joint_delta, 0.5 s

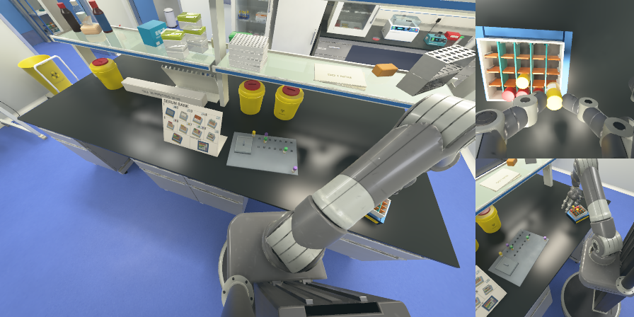R joints 55 45 -17 90 4 58 -142, 310 -547 150, 4 4 -100, 69 72 6, 16, tips 0 -21 176, 30 99 175, 0 18 178, -30 100 175. Torso joints 826. Base. Camera 11 153 891, 55 -2 -83, -4 -100 0

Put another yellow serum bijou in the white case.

R510521512509522457502486t500509497i500500500m500487495r500500500 B500500500
